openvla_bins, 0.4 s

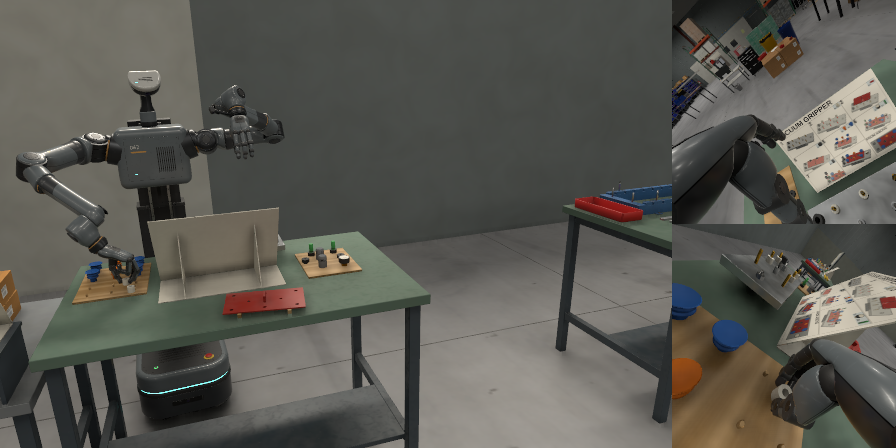R -726 189 1710, 4 96 28, 97 -11 23, 15, tips 17 31 123, 25 62 124, 6 64 124, -13 41 59. L -355 -261 1819, 4 96 29, -34 -26 90, 96, tips 17 13 122, 29 -106 123, 6 -107 125, -18 -107 121. Base. Camera 692, -4 -96 -29

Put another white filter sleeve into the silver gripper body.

151 81 148 129 150 135 2 128 128 128 128 128 128 128 128 128 128 129 127 128 128 128 128 128 128 255 128 128 128 128 128 128 128 128 128 128 128 128 128 128 128
